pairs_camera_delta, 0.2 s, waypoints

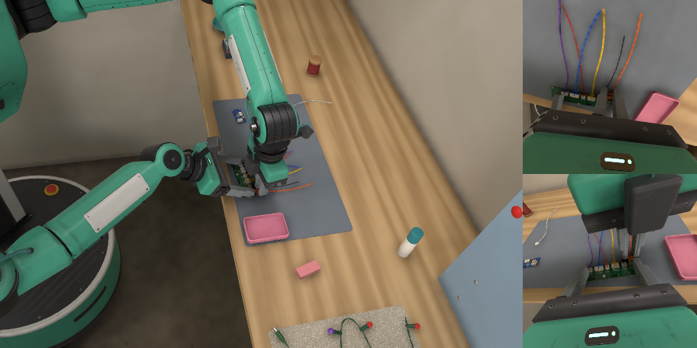R -45 4 1071, 74 15 66, 33 77 -54, 85. L 1 29 1057, -13 61 79, 38 76 -53, 11. Camera 870, 10 -60 -79

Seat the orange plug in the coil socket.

R: position x=-1 y=+6 z=+7 rotation rx=-0.2 ry=-0.7 rz=+0.7 | L: position x=+1 y=+3 z=-1 rotation rx=-0.8 ry=+4.5 rz=+5.3 grip=-4
